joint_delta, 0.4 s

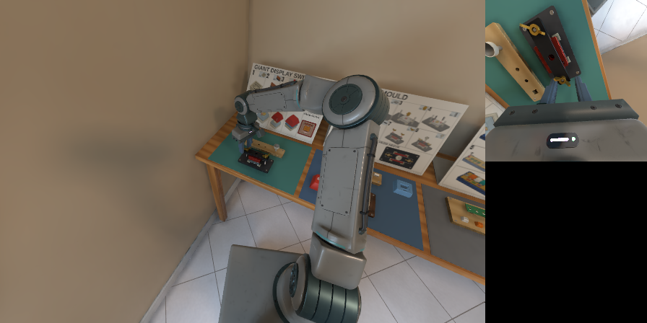R joints 10 44 51 93 -37 61 2, 559 220 70, 0 1 -100, -76 65 1, 35. Torso joints 449. Base. Camera 0 161 635, 64 8 -76, 13 -99 0

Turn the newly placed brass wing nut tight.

R508500500500502503487501 B500500499
